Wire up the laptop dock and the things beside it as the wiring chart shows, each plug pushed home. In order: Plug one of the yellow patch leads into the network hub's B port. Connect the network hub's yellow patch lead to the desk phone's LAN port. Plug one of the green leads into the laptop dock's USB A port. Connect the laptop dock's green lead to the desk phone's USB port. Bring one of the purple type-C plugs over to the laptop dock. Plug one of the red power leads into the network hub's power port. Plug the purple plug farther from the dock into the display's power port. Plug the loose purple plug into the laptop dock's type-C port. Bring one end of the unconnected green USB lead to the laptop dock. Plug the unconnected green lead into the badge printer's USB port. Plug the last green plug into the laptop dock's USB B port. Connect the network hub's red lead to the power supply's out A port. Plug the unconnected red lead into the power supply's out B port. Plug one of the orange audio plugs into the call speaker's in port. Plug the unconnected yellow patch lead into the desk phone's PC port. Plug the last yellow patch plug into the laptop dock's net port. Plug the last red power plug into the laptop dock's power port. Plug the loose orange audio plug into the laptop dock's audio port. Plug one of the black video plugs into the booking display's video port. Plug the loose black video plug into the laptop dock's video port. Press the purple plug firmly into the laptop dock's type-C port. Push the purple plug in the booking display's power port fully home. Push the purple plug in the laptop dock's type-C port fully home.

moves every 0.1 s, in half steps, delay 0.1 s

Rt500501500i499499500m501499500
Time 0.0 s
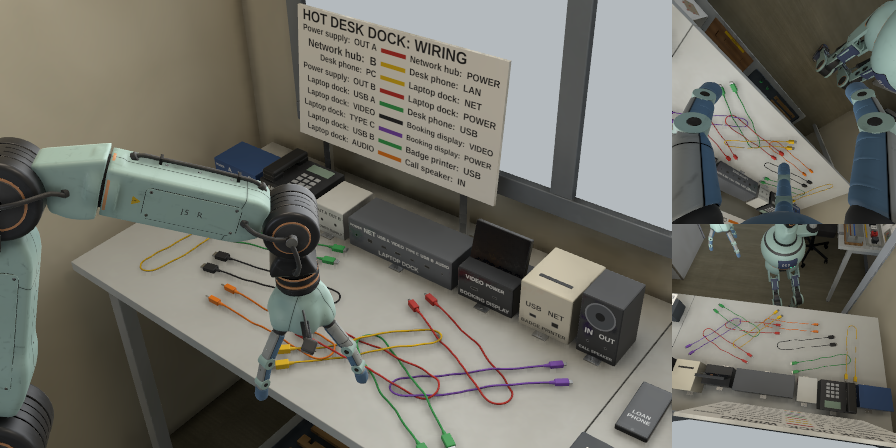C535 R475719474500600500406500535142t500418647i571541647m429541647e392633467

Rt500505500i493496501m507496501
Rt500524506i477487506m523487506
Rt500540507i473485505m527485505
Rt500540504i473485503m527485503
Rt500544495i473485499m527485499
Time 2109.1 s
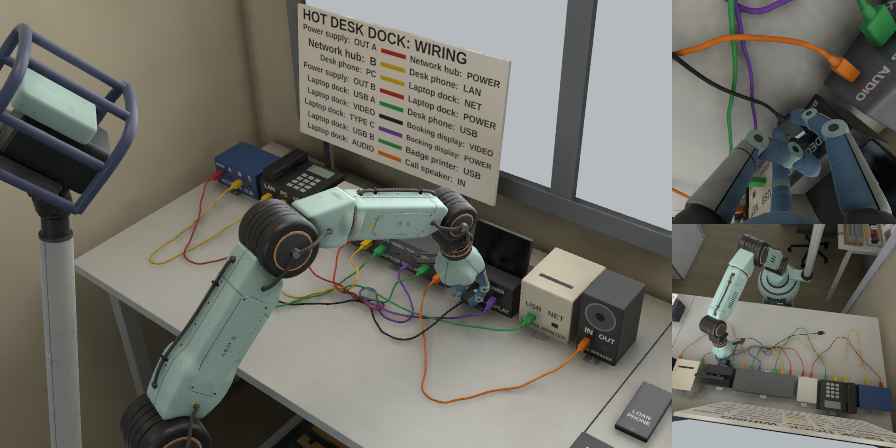C535 R545782579515597521564475573024t500528602i515509649m485502648e464699524

R502498503
R503498505
R506500506
R507502508
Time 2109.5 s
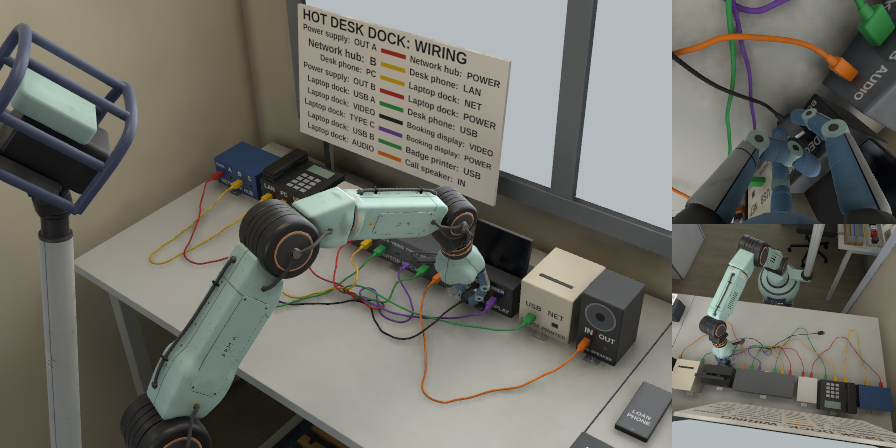C535 R546782579514597520564475573024t500528602i515509649m485501648e464699524

R507500508
R508500507
R507500505
hold
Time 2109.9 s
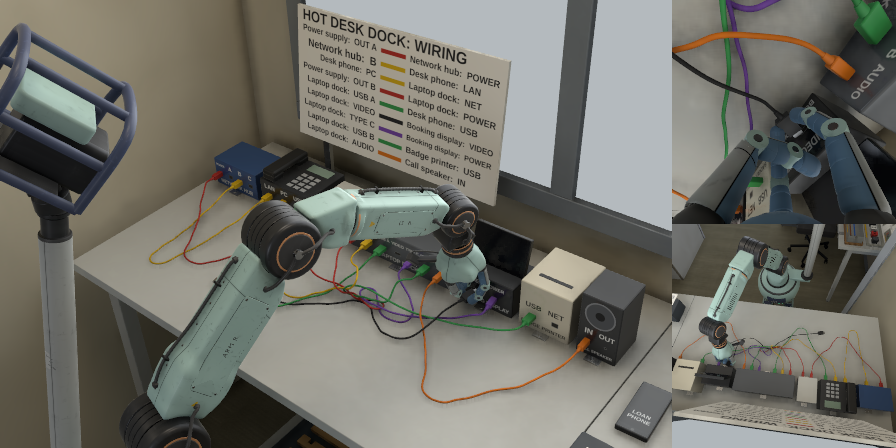C535 R546782580514597520564475573023t500528602i517506649m487498646e465700525

hold
hold
hold
R501500497
R497500490
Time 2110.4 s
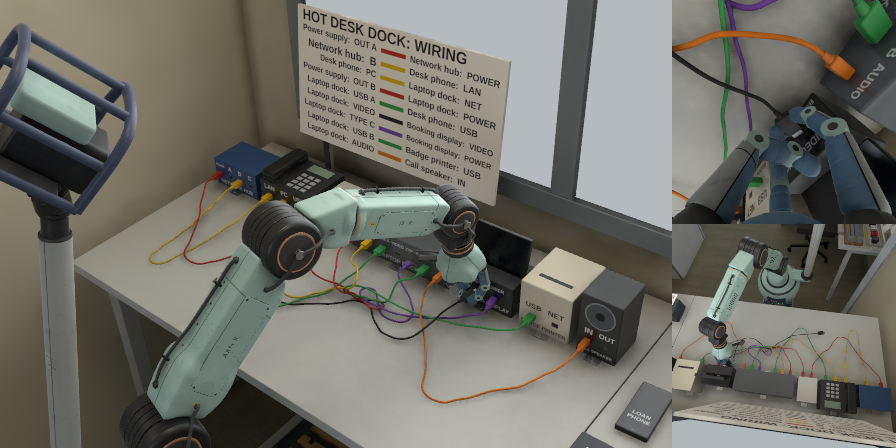C535 R546782580514597520564475573023t500528602i517506649m487497646e465700525

R494500485502500499500
R491498484
R488500491498500501500
R488504500492500502500
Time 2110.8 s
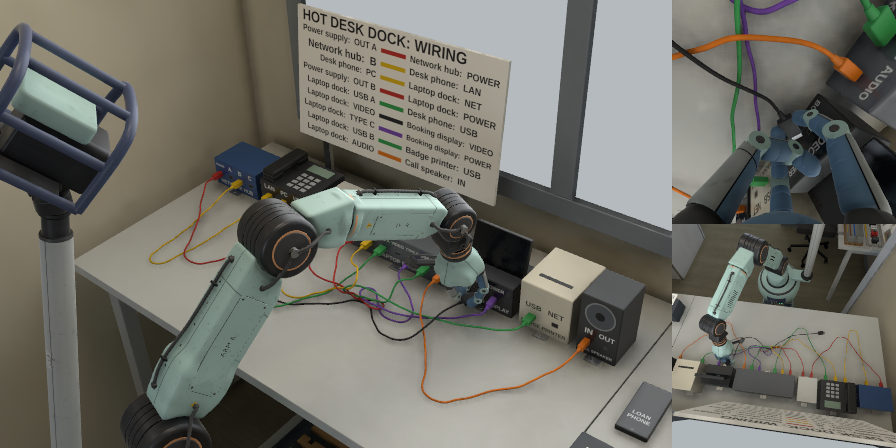C535 R545782577515597521564474573024t500528602i515511649m486499647e463698523

R489510509487500505500
R490512515486500508500
R493514516490500506500
R496516509493500504500
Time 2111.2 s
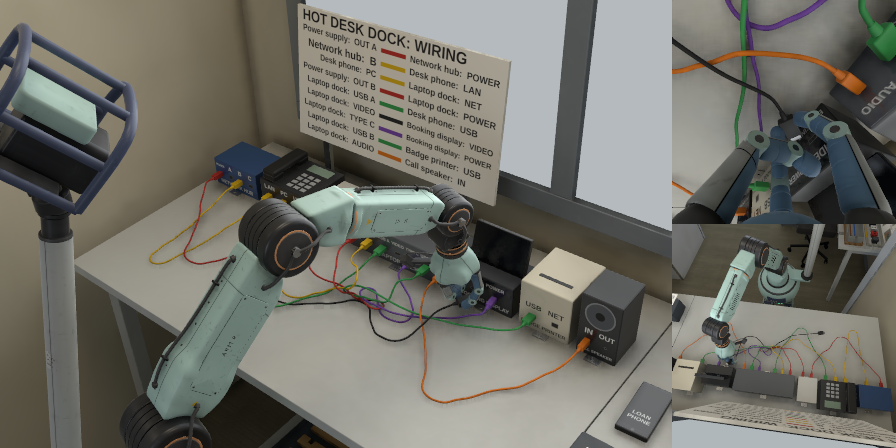C535 R542783579511598514564482574025t500528602i514513649m486499647e464700526

R499514503
R500514500
R500508500
hold
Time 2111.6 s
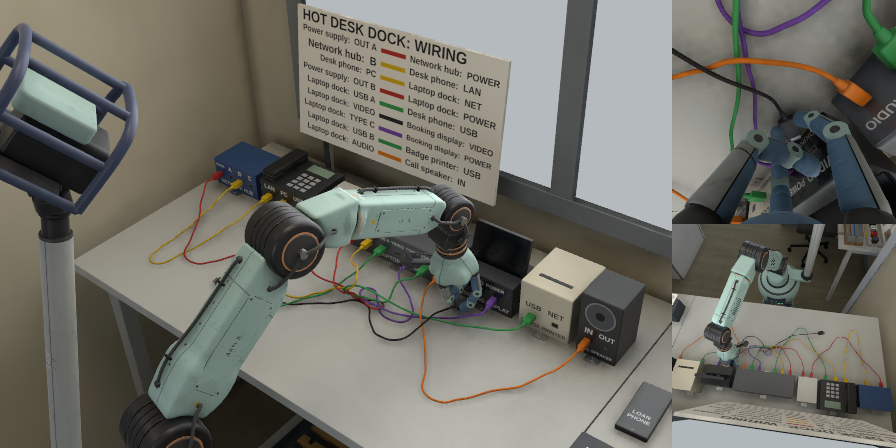C535 R542787580509599511565486575025t500528602i514513649m486499647e466702528

hold
R500500500
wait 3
R500504500
R500506500
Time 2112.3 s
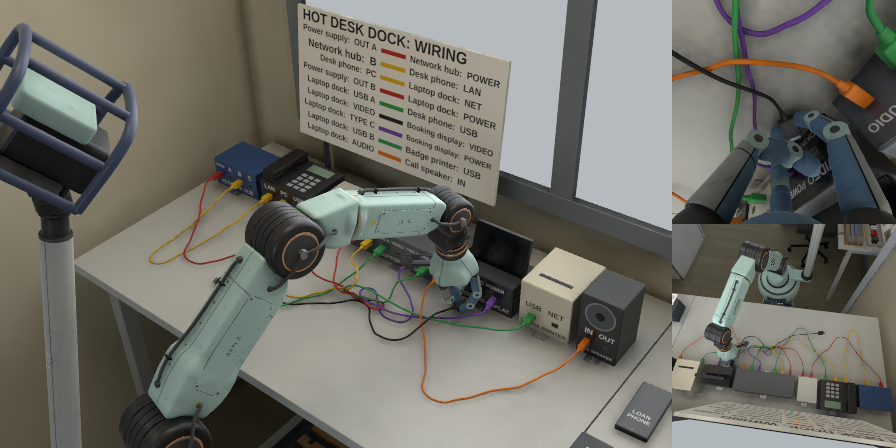C535 R542787580509599511565486575025t500528602i514513649m486499647e466703528

R500506500
R500506500
R500506500
R500500500
